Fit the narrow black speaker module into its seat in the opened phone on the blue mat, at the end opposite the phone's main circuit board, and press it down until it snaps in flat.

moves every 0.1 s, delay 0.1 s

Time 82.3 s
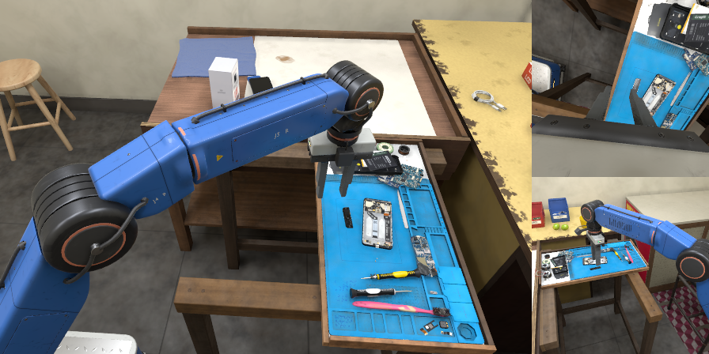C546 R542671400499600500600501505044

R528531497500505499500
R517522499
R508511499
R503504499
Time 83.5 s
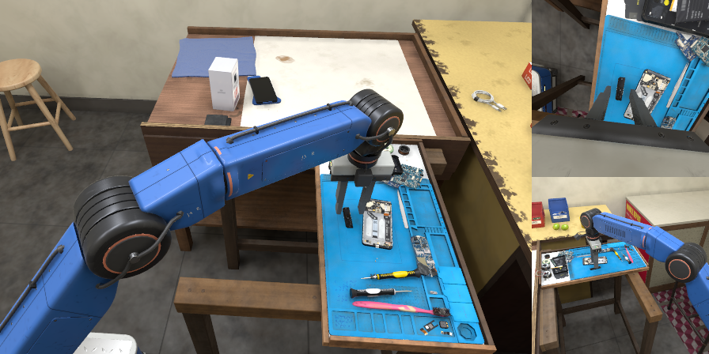C546 R550682400500600500600500501044

hold
R500500499500500500483
R499503498
R499506498
R500508498
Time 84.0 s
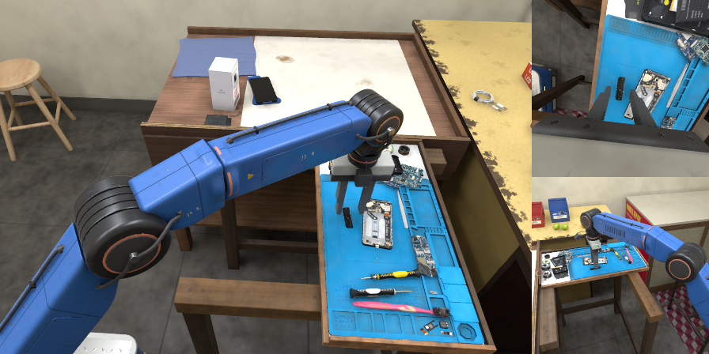C546 R550682400500600500600500501044

R500509498500501500500
R500509498
R500508499
R500506500
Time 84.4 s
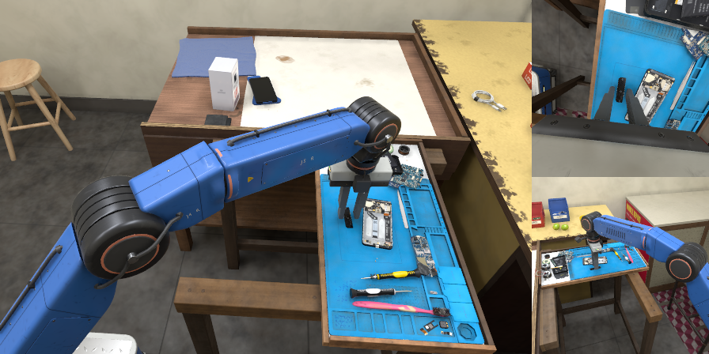C546 R550686399500600500600500500027

R500505500
R500503499
hold
hold
